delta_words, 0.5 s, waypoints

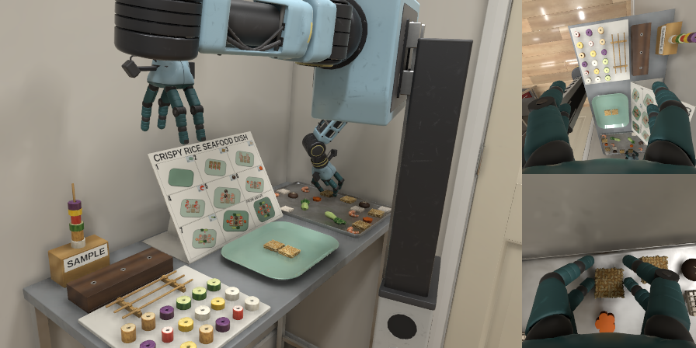R 281 524 1519, 39 83 40, 72 0 -69, 37, tips 19 -27 131, 19 26 131, -19 30 131, -19 -30 131. L -161 170 798, 0 100 0, -70 0 71, 112, tips 19 66 131, 19 -66 131, -19 -66 131, -19 66 131. Base. Camera 560, 1 30 95, 100 -4 0

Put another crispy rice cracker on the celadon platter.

R up 16 tipaway 0 open 4t500499500i500503500m500497500r500504499 L near 1 tipaway 0 B501500500
